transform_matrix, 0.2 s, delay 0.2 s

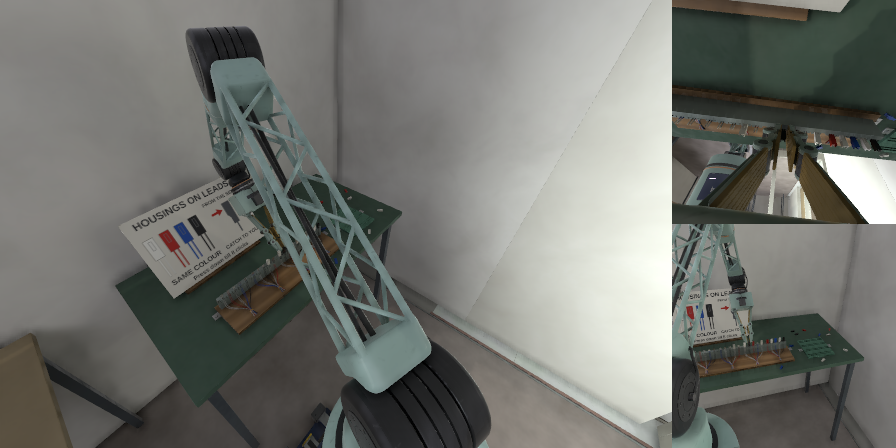R 680 -278 96, -58 -4 -81, 2 -100 3, 10. Camera 34 145 820, 49 -58 -64, -76 -64 0
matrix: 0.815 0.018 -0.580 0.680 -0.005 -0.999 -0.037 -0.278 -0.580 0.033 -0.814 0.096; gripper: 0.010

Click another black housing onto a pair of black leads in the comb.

matrix: 0.822 0.017 -0.569 0.679 -0.005 -0.999 -0.037 -0.278 -0.570 0.033 -0.821 0.088; gripper: 0.000
